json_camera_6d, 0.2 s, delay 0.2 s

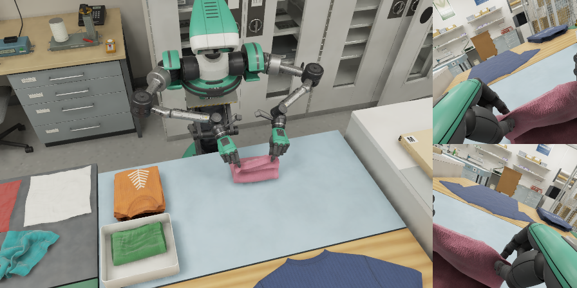R 96 89 1564, 37 84 40, 16 37 -92, 0, tips 19 40 122, 16 59 124, 6 45 63, -10 43 56, -22 42 51. L 247 64 1580, -21 92 32, -17 -36 92, 0, tips 17 -39 124, 16 -57 125, 6 -45 62, -10 -43 56, -22 -42 51. Base. Camera 2077, -1 -70 -71
{"right": {"position": [0.096, 0.089, 1.564], "rotation": [0.914, -0.405, 0.000, 0.162, 0.365, -0.917], "gripper": 0.000, "thumb": [0.019, 0.040, 0.122], "index": [0.016, 0.059, 0.124], "middle": [0.006, 0.045, 0.063], "ring": [-0.010, 0.043, 0.056], "little": [-0.022, 0.042, 0.051]}, "left": {"position": [0.247, 0.064, 1.580], "rotation": [-0.962, -0.135, -0.235, -0.173, -0.361, 0.916], "gripper": 0.000, "thumb": [0.017, -0.039, 0.124], "index": [0.016, -0.057, 0.125], "middle": [0.006, -0.045, 0.062], "ring": [-0.010, -0.043, 0.056], "little": [-0.022, -0.042, 0.051]}, "base": [0.000, 0.000, 0.000]}

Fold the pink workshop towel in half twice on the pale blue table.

{"right": {"position": [0.091, 0.089, 1.595], "rotation": [0.912, -0.410, 0.020, 0.158, 0.305, -0.939], "gripper": 0.000, "thumb": [0.017, 0.052, 0.117], "index": [0.018, 0.045, 0.118], "middle": [0.006, 0.045, 0.063], "ring": [-0.010, 0.043, 0.056], "little": [-0.021, 0.041, 0.051]}, "left": {"position": [0.243, 0.063, 1.613], "rotation": [-0.967, -0.145, -0.211, -0.160, -0.304, 0.939], "gripper": 0.000, "thumb": [0.017, -0.056, 0.116], "index": [0.019, -0.039, 0.117], "middle": [0.006, -0.045, 0.062], "ring": [-0.011, -0.042, 0.056], "little": [-0.022, -0.042, 0.051]}, "base": [0.000, 0.000, 0.000]}
